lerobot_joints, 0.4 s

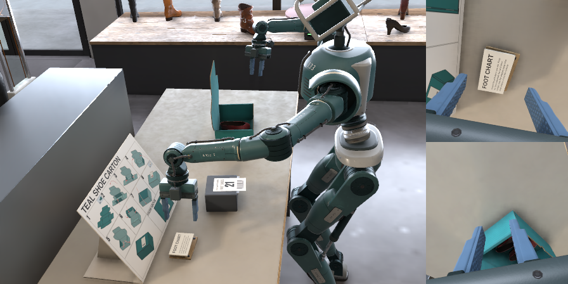R joints 114 90 -109 112 102 -85 -44, 374 -395 190, 9 23 -97, -92 40 1, 35. L joints 87 62 -96 63 82 -83 92, 504 549 107, -2 18 -98, -100 -1 2, 82. Torso joints 389. Base. Camera 121 1637 1060, 20 -83 -52, -98 -19 -7
{"right_j1.pos": 113.7, "right_j2.pos": 89.6, "right_j3.pos": -108.6, "right_j4.pos": 112.0, "right_j5.pos": 102.4, "right_j6.pos": -84.8, "right_j7.pos": -44.0, "right_grip.pos": 32, "left_j1.pos": 87.1, "left_j2.pos": 62.2, "left_j3.pos": -96.1, "left_j4.pos": 62.9, "left_j5.pos": 82.3, "left_j6.pos": -83.1, "left_j7.pos": 92.3, "left_grip.pos": 74, "t1.pos": 389.3, "forward.pos": 0.0, "left.pos": 0.0, "turn_left.pos": 0.0}

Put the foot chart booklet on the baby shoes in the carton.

{"right_j1.pos": 113.7, "right_j2.pos": 89.5, "right_j3.pos": -108.6, "right_j4.pos": 112.0, "right_j5.pos": 102.4, "right_j6.pos": -84.8, "right_j7.pos": -43.9, "right_grip.pos": 32, "left_j1.pos": 84.6, "left_j2.pos": 61.2, "left_j3.pos": -96.0, "left_j4.pos": 59.8, "left_j5.pos": 82.5, "left_j6.pos": -80.5, "left_j7.pos": 90.7, "left_grip.pos": 74, "t1.pos": 389.2, "forward.pos": 0.0, "left.pos": 0.0, "turn_left.pos": 0.0}
